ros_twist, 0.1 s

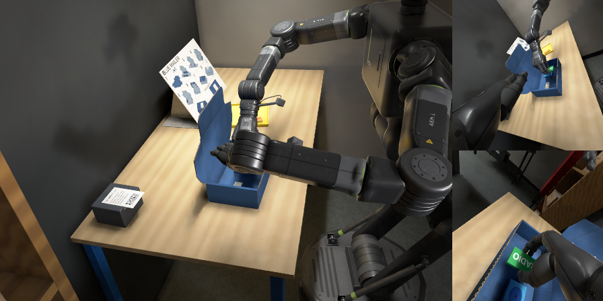R 442 45 907, 0 0 -100, 21 98 0, 35, tips 15 18 124, 23 69 126, 7 69 125, -10 42 56, -22 42 51. L 441 363 1071, 5 -17 -98, -34 92 -18, 30, tips 55 -104 74, 27 -143 97, 4 -154 102, -18 -145 97, -40 -123 86. Base. Camera 365 1069 1649, 13 -81 -57, -99 -9 -9

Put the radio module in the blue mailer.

right_twist: {linear: {x: -0.003, y: 0.000, z: -0.169}, angular: {x: 0.00, y: 0.00, z: 0.00}}
right_gripper: {position: 0.020}
right_thumb: {thumb_x: 0.000, thumb_y: 0.000, thumb_z: 0.000}
right_index: {index_x: 0.000, index_y: 0.000, index_z: 0.000}
right_middle: {middle_x: 0.000, middle_y: 0.000, middle_z: 0.000}
right_ring: {ring_x: 0.000, ring_y: 0.000, ring_z: 0.000}
right_little: {little_x: 0.000, little_y: 0.000, little_z: 0.000}
left_twist: {linear: {x: 0.000, y: 0.000, z: 0.000}, angular: {x: 0.00, y: 0.00, z: 0.00}}
left_gripper: {position: 0.030}
left_thumb: {thumb_x: 0.000, thumb_y: 0.000, thumb_z: 0.000}
left_index: {index_x: 0.000, index_y: 0.000, index_z: 0.000}
left_middle: {middle_x: 0.000, middle_y: 0.000, middle_z: 0.000}
left_ring: {ring_x: 0.000, ring_y: 0.000, ring_z: 0.000}
left_little: {little_x: 0.000, little_y: 0.000, little_z: 0.000}
cmd_vel: {linear: {x: 0.000, y: 0.000}, angular: {z: 0.00}}
